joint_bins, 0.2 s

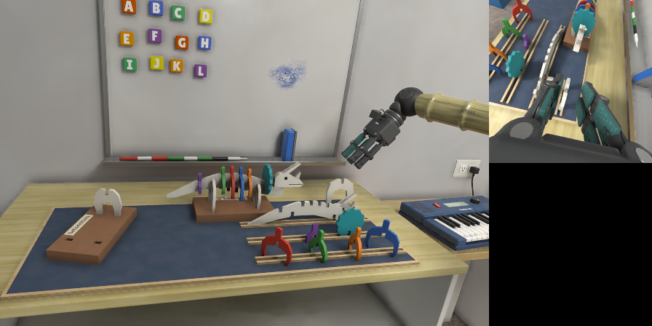R joints 102 62 79 67 133 77 -71, 871 -520 179, 20 61 -76, 95 -31 0, 33. Torso joints 500. Base. Camera 186 316 485, 79 -51 -33, -52 -85 8

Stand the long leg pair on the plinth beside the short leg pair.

127 129 128 129 128 127 128 74 128 128 128 128
